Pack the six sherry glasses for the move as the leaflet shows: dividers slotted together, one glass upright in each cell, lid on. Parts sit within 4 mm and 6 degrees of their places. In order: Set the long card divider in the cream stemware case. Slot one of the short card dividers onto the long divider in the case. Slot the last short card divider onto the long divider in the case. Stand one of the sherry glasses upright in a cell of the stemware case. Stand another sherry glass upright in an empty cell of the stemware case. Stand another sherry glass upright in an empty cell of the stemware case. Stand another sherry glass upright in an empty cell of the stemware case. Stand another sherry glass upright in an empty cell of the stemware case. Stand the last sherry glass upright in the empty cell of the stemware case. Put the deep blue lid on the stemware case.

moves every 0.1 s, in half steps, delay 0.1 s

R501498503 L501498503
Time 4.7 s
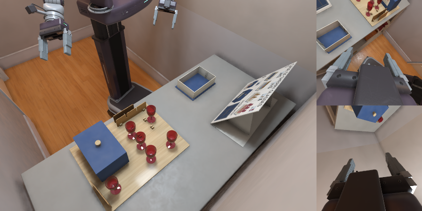C552 R405613393511551415596473497094e413521467 L508640496481573434402489516094e515528538

B499498503
B498493512
B496486524
L497500498 B495479535
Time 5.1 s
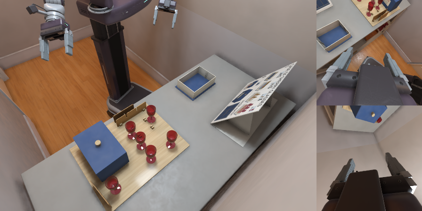C552 R409613390514551415596473500094e413521464 L507640497483573434401488512094e512528539

B493473546
B492467556
B491462563
B491458569
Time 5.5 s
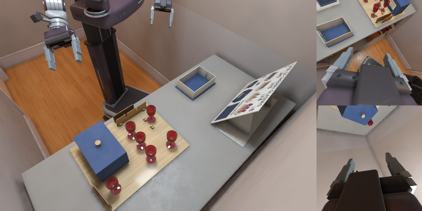C552 R420613378526551418595473513094e415521455 L503640498492573432401489499094e505528540

B490456574
B490454577
B490454578
B490455576
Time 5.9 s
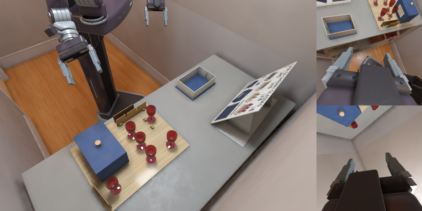C552 R446613361546551427589473537094e423521432 L497640498510573432404489473094e486528540

B490457572
B491460567
B492464560
B492469552
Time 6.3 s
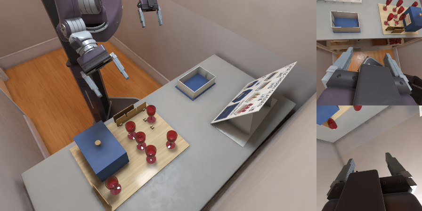C552 R470613353560551438579473554094e432520418 L491639497524573436412489454094e472528536

B493475543
B495481532
B497488519
B499495508
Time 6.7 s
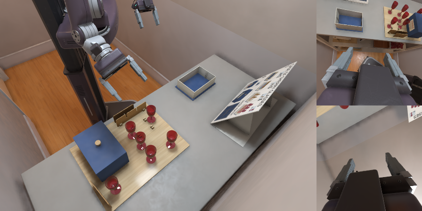C552 R482613351566551445574473562094e438520412 L489640496530573439417489446094e466528533

hold
hold
hold
hold
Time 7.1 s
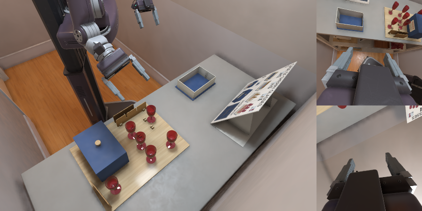C552 R483613351566551445573473563094e438520411 L489640497530573439417488445094e466528533

hold
hold
hold
hold
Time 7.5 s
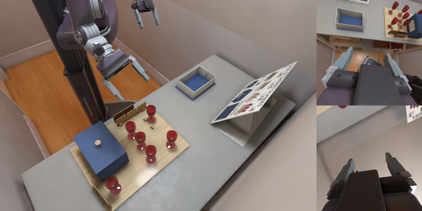C552 R483613351566551445573473563094e438521411 L489640496530573439417489445094e466528533

R496502507505506503460
R492508510512512505460
R491512513516518508460
R487514516521522511460
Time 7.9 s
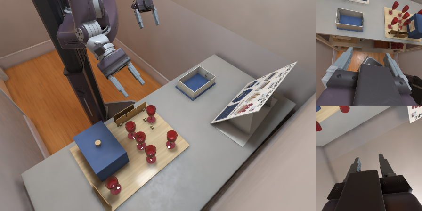C552 R482615352559558444579472554046e439519414 L489640496530573439417489445094e466528533

R486516520526524512469
R487516522526524512500
R487518522526524512500
R485518522528524512500
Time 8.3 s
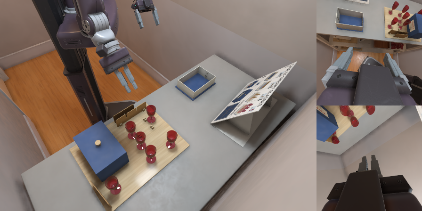C552 R479619356543573447590471533015e441516419 L489640496530573439417489445094e466528533

R485518522528524512500
R487518522528524512500
R487516522525526510500
R487516522525526510500
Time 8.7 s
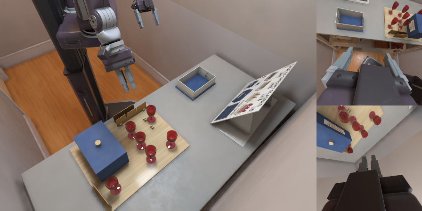C552 R476623360529585455596474513015e442515420 L489640496530573439417489445094e466528533

R490512519522522507500
R492512516521520503500
R492512516521520503500
R490514519523522502500
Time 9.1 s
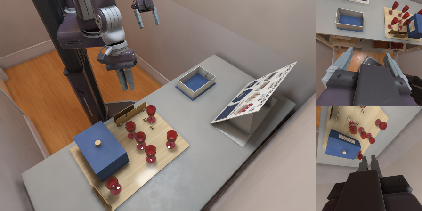C552 R474626365517593468597479489015e446513415 L489640496530573439417489445094e466528533

R489514521525524502500
R489514523526526504500e513502476 Le498500500
R489512521525528502500
R491512521525528500500
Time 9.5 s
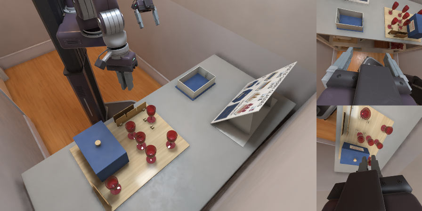C552 R472630369510598484593485466015e448513411 L489640496530573439417488445094e465528533

R493514522526526498500
R493514522526526496500
R493516522525528494500
R493522520525528494500
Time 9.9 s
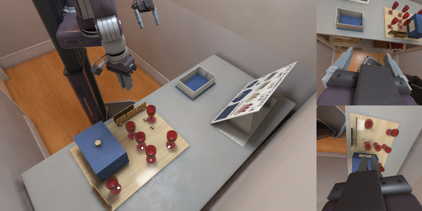C552 R471633374511599501583491445015e449516406 L489640496530573439417489445094e465528533

R493532520525528494500
R495546520523528492500
R495564520520526491500
R497584513516520492500
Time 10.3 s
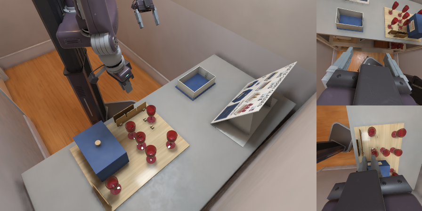C552 R470644378518597516570499428015e449524395 L489640496530573439417489445094e465528533

R496600509513514493500
R497606505e514590431 Le498500500
R497604503e515592445
R496598501 Le504500499
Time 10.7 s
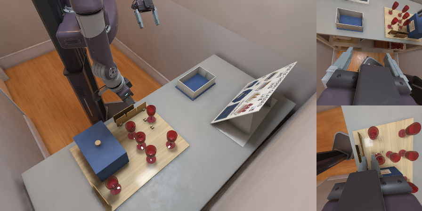C552 R470667379522595521565502424015e452543380 L489640496530573439417489445094e465529533

R496582501
R498558500
R498534500e497538513 Le504502499
R498512500e497516513
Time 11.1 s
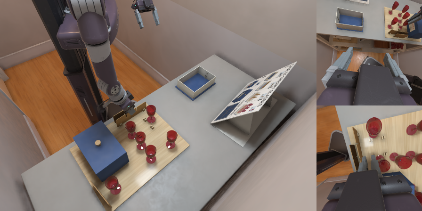C552 R469681379522595521565501424015e453557378 L489640496530573439417489445094e466528533

hold
R498498500
hold
hold
hold
